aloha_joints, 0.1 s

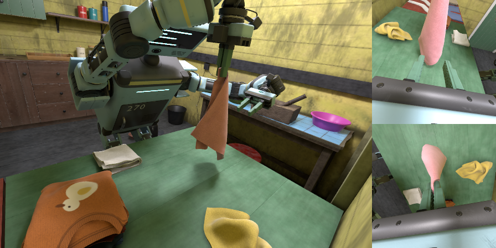R joints 162 -5 -92 34 118 -115 -44, 560 -13 1140, 0 3 -100, 100 -1 0, 3. L joints 112 55 -58 92 136 -72 -55, 552 187 992, 0 -91 -42, -100 0 0, 40. Torso joints 270. Base. Camera 888 -439 1203, -66 63 -41, 65 75 12
[1.961, 0.961, -1.018, 1.607, 2.369, -1.249, -0.965, 0.37, 2.824, -0.094, -1.605, 0.597, 2.058, -2.013, -0.763, 0.03, 0.270, 0.000, 0.000, 0.000]

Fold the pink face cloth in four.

[1.961, 0.961, -1.018, 1.607, 2.369, -1.249, -0.965, 0.37, 2.824, -0.093, -1.604, 0.599, 2.057, -2.012, -0.764, 0.04, 0.270, 0.000, 0.000, 0.000]
